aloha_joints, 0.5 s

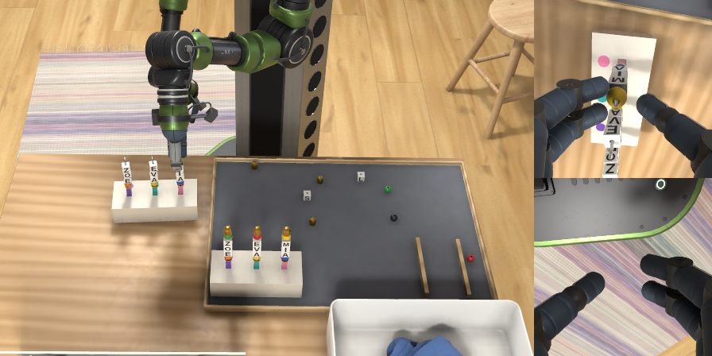R joints -20 -12 37 14 -64 10, 73 -199 505, 0 0 -100, 100 0 0, 27, tips 0 -23 145, 12 22 147, -12 22 147. L joints -6 6 114 -28 -91 -139, 519 224 973, 0 -1 -100, 73 68 -1, 21, tips 0 19 145, 12 -19 146, -12 -19 147. Torso joints 684. Base. Camera 1283 1043 2102, -54 -42 -73, -63 78 2
[-0.108, 0.096, 1.997, -0.494, -1.592, -2.423, 0.17, 0.000, 0.019, 0.145, 0.012, -0.019, 0.146, -0.012, -0.019, 0.147, -0.356, -0.213, 0.646, 0.245, -1.110, 0.167, 0.22, 0.000, -0.023, 0.145, 0.012, 0.022, 0.147, -0.012, 0.022, 0.147, 0.684, 0.000, 0.000, 0.000]

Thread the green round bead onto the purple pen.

[-0.089, 0.106, 2.065, -0.508, -1.671, -2.442, 0.17, 0.000, 0.019, 0.145, 0.012, -0.019, 0.147, -0.012, -0.020, 0.147, -0.357, -0.213, 0.646, 0.246, -1.110, 0.168, 0.22, 0.000, -0.023, 0.146, 0.012, 0.021, 0.147, -0.012, 0.021, 0.147, 0.684, 0.000, 0.000, 0.000]
